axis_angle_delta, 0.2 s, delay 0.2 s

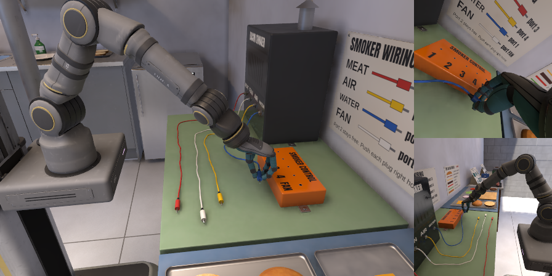R 562 -170 67, 9 4 -100, 96 -28 7, 7, tips 12 26 106, 21 46 106, 6 47 106. Base. Camera 378 -700 456, 9 88 -46, 99 -11 -3

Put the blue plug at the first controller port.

position: 2.6 3.9 3.9; rotation: 0.35 -0.54 -0.77 31.5; gripper: 0.0; thumb: 0.2 1.6 -0.5; index: -0.3 -0.8 -0.3; middle: -0.1 -0.7 -0.3
